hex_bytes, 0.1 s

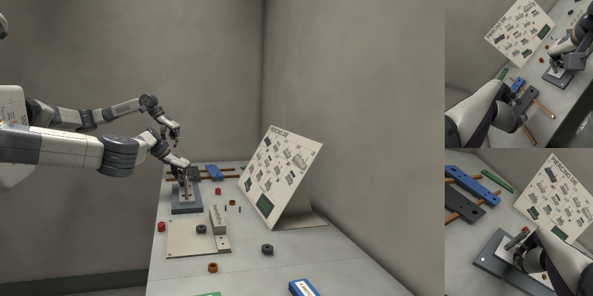R -160 378 1050, 7 100 3, 98 -7 17, 0, tips 14 43 123, 17 50 125, 7 44 69, -10 41 62, -21 40 55. L -237 261 1247, 0 100 0, -98 0 18, 11, tips 15 -28 124, 15 -66 125, 6 -43 74, -10 -40 66, -21 -39 59. Base. Camera 1209, 0 22 98, 100 0 0

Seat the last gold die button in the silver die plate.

82F7F680E800800800FEE8008008008008008008008017E88018007DD7FB7FE7EC800800800800800800E25800800800800800800800800800800800800800800800800800800
